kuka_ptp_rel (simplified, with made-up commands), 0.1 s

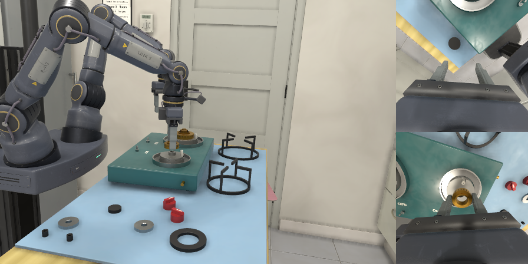R joints -15 41 12 84 -28 67 16, 502 -58 993, -1 -1 -100, 37 -93 1, 47. L joints -21 4 -34 112 -20 62 -52, 356 329 1028, 0 0 -100, -74 -67 0, 67. Torso joints 530. Base. Camera 763 -989 1274, -18 95 -24, 98 20 5

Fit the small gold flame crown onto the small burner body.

R: PTP_REL {A1 -0.06, A2 0.08, A3 0.14, A4 0.09, A5 -0.11, A6 -0.06, A7 0.28}
R: GRIP(37.4)
L: PTP_REL {A1 -0.01, A2 -0.05, A3 0.00, A4 -0.02, A5 -0.01, A6 0.06, A7 -0.01}
